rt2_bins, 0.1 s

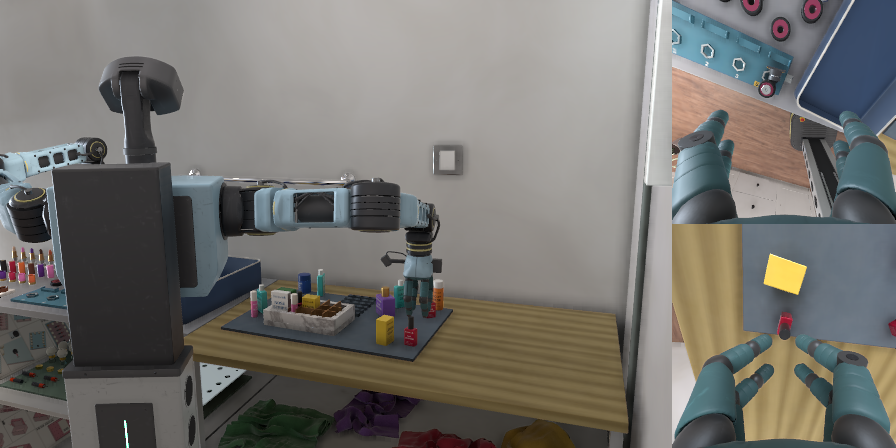R 196 -585 104, 0 0 -100, 95 -30 0, 23, tips 19 -20 131, 19 20 131, -19 20 131, -19 -20 131. L 508 285 254, 0 0 -100, 0 -100 0, 112, tips 19 66 131, 19 -66 131, -19 -66 131, -19 66 131. Base. Camera -1180 -402 599, 98 1 -20, 0 -100 -2

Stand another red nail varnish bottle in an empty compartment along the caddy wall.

0 128 127 124 128 128 128 203 128 128 128 128 128 128 128 128 128 128 128 128 128 128 128 128 128 128 0 128 128 128 128 128 128 128 128 128 128 128 128 128 128 128
